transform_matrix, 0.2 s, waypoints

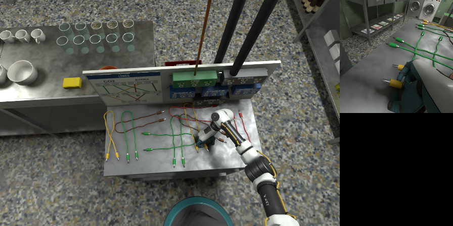R 346 -431 837, -35 30 -89, 65 76 0, 13, tips 17 27 106, 17 67 108, 6 44 74, -10 40 66, -21 39 60. Base. Camera 354 -118 2003, 22 -28 -93, -80 -60 -1
matrix: -0.672 0.652 -0.351 0.346 0.578 0.758 0.301 -0.431 0.462 0.000 -0.887 0.837; gripper: 0.013; thumb: 0.017 0.027 0.106; index: 0.017 0.067 0.108; middle: 0.006 0.044 0.074; ring: -0.010 0.040 0.066; little: -0.021 0.039 0.060
base: 0.000 0.000 0.000

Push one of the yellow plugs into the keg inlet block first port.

matrix: -0.694 0.618 -0.368 0.345 0.544 0.786 0.293 -0.430 0.471 0.003 -0.882 0.833; thumb: 0.017 0.027 0.107; index: 0.016 0.066 0.108; middle: 0.006 0.044 0.076; little: -0.022 0.039 0.061
